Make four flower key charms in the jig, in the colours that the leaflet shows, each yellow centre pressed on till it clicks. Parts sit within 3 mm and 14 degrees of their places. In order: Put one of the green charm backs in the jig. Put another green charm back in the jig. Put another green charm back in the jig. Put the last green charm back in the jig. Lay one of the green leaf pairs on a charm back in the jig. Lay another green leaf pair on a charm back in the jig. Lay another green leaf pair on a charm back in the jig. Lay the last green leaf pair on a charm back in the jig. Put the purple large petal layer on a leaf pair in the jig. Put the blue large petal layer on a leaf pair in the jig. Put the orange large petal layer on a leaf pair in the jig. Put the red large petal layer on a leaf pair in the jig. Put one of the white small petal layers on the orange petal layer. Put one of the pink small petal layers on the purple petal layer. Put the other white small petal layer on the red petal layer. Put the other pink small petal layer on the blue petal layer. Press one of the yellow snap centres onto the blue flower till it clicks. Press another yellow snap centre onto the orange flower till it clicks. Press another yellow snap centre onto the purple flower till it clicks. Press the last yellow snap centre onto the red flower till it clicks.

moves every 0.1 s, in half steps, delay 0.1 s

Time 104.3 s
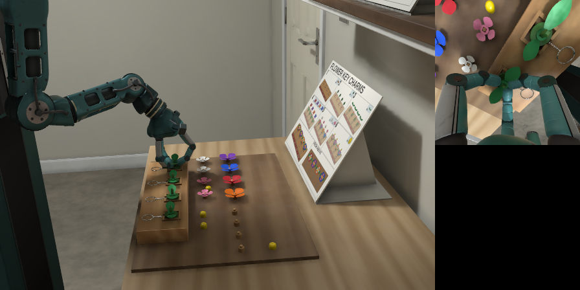C521 R461636566510599494401510489010t500478637i509505638m493504637e388579524

Rt500497499i503502500m497502500
Rt500494500i509505500m490506500
Rt500491500i513507499m482511499
Rt500495500m485508499
Rt500499500m492504500
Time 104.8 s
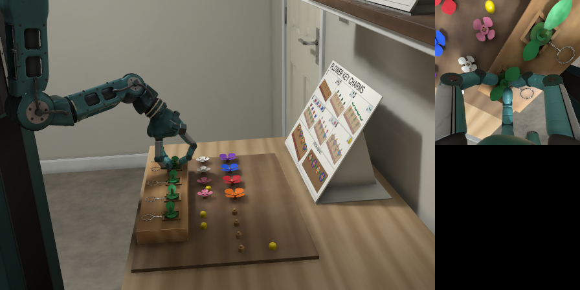C521 R461636566510599494401509489032t500470637i518511637m481511637e388579524

R500498500t500504500m499501500
R500494500t500505500
R500486500
R500474500
R500464500
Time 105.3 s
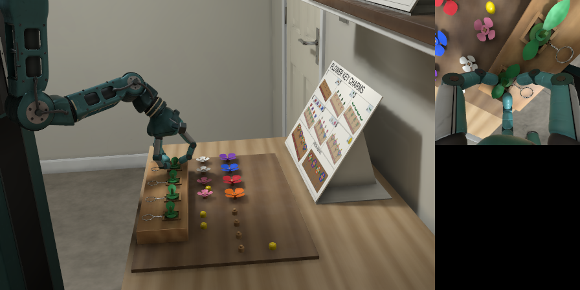C521 R461635566510599494401510489036t500474637i523513637m477513636e388579524

R500458500
R500462500
R500474500
R502486500
hold
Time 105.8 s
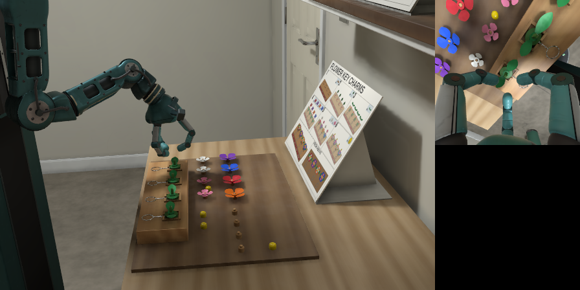C521 R461626566510599494401510489036t500474637i523513637m477513636e388579524

hold
R500500500
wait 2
Rt500499501i501500501m499500501
Rt500489509i509505509m491505509
Rt500469517i527515517m473515517
Rt500456515i542524515m458524515
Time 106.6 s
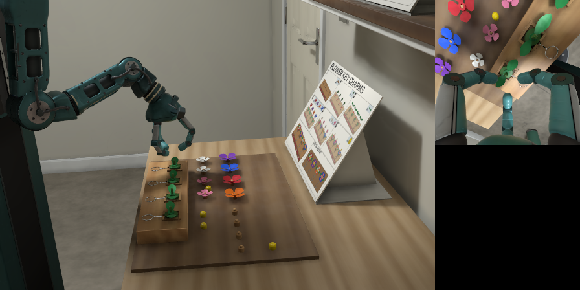C521 R461626566510599494401509489057t500463646i532518646m468518645e388579524

Rt500458507i540523507m460523507
Rt500472500
Rt500483498i512507498m487507498
hold
hold
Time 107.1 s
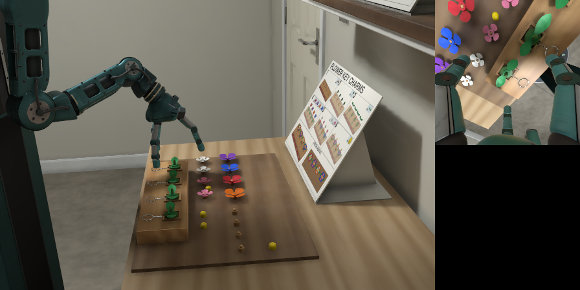C521 R461626566510599494401509489148t500416653i572542653m427542652e388579524

hold
R502498502t500510500i497498500m504497500
R507498505t500514500i492495500m509495500
R517496513500504502500i490494500m510494500
R529494520502508502500t500508500i491495500m510494500
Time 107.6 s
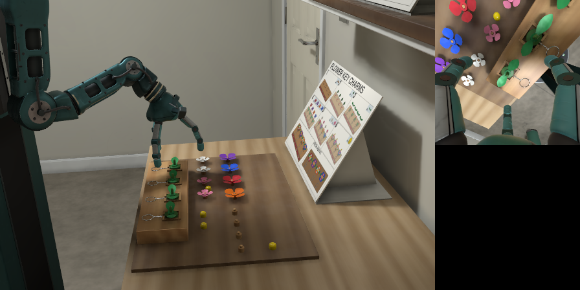C521 R462625566510599494401509489135t500426653i567539653m433539653e389579525

R539496526502510502500t500505500i491495499m510494500
R543498529503510503500t500504500i491495499m510494500
R544498531503510503500t500504500i491495500m510494500
R544498531503512503500t500506500i490494500m510494500
R543500529502512502500t500507500i489494500m510494500
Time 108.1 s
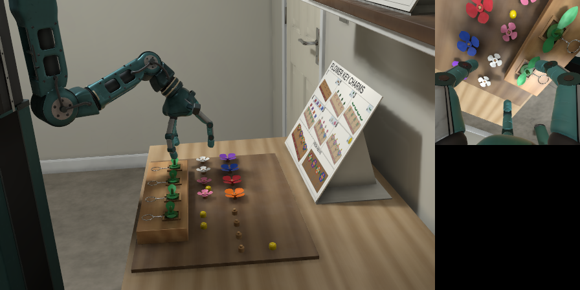C521 R474624574507600496400507499105t500435653i552530653m449529653e402580536

R545500529502510502500t500508500i490494500m510494500
R546500531503510503500t500508500i490494500m510494500
R546500531503512503500t500508500i490494500m510494500
R544500531503512503500t500508500i491495500m504497500
R543500529502510502500t500508500i496497500m504497500
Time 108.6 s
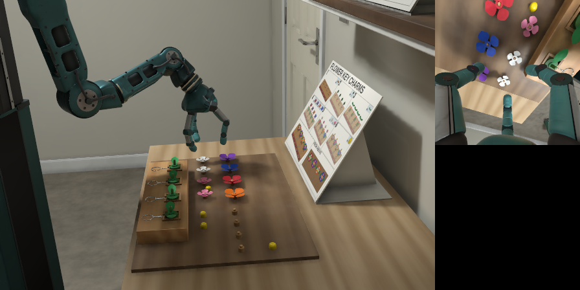C521 R484625581504600497400504508077t500447653i538522653m462522653e412579543

R543504529502510502500t500512500i497498500m503498500
R543512529502510502500t500504500m501499500
R542526530503510503500t500503500i493496499m507496499
R539536526503510503500t500502500i499499500m501499500
R532538522502508502500t500502500i499499500m502499500
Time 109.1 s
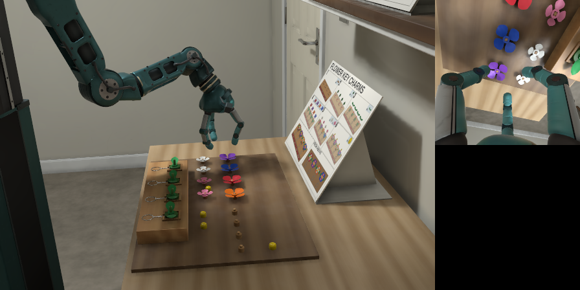C521 R496630589500600499402500518061t500456653i531518652m468519652e426574553

R524534515502506500500t500507499i496498499m505497499
R512526510t500504500i502501500m499501500
R505514503500502500500
hold
R500502500
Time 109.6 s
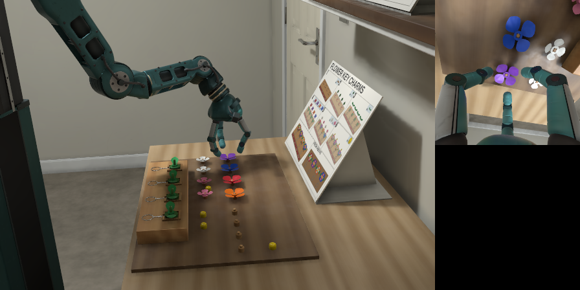C521 R499635592500600500402500521059t500461653i533519652m468519652e429571556

hold
hold
hold
R500504500
R500512500
R502520500
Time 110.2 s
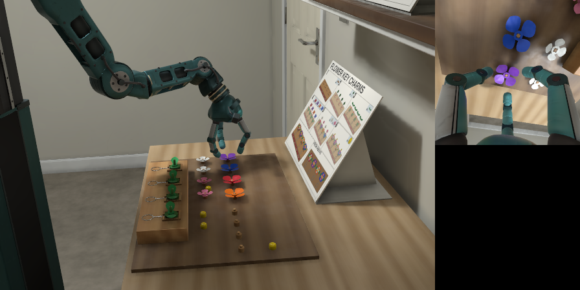C521 R499636592500600500402500521061t500461653i534519652m467519652e430571556

R502522500502500500500
R500518500
R500514500
hold
hold
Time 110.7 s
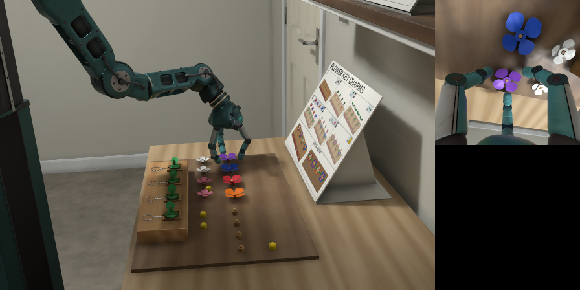C521 R499641592500600500402500521061t500461653i534519652m467519652e430571557

hold
Rt500505500i496498500m504498500
hold
Rt500505500i496498500m504498500
Rt500501500i499499500m501500500
Rt500502499i498499499m502499499
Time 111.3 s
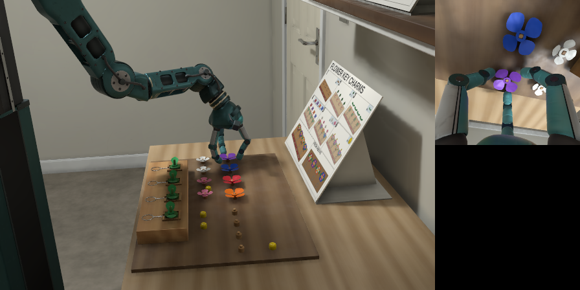C521 R499641592500600501402500521051t500467652i530517652m470517652e430571557

Rt500502499m503498499
hold
Ri498499500m502499500
R500498500
R500494500
R498486498
R497474495
R488462482
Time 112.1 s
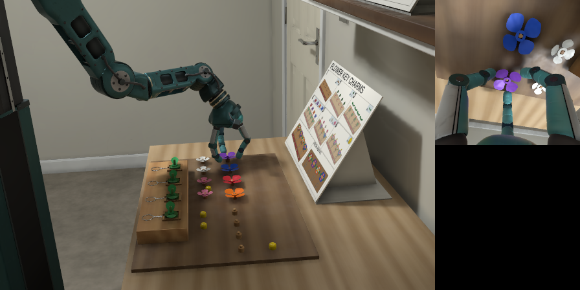C521 R499639592500600501402500521051t500467652i530517652m471517652e429572556

R473452461
R455448438
R441448419
R432458409
R429472405498500500500
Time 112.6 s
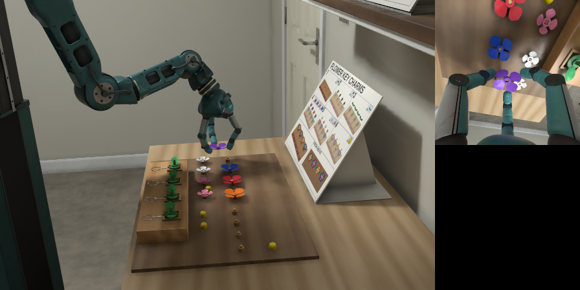C521 R491627580500600501402500521051t500467652i530517652m471517652e419577547

R429486403
R429494405
R432502407
R437508412
R446512426
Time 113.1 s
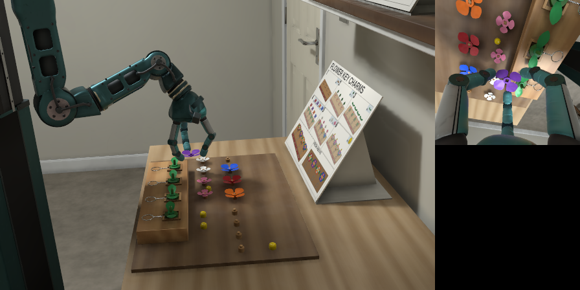C521 R472624554501600500402500521051t500467652i530517652m471517652e393580531

R459516444
R473516463
R485512481
R494506491
hold
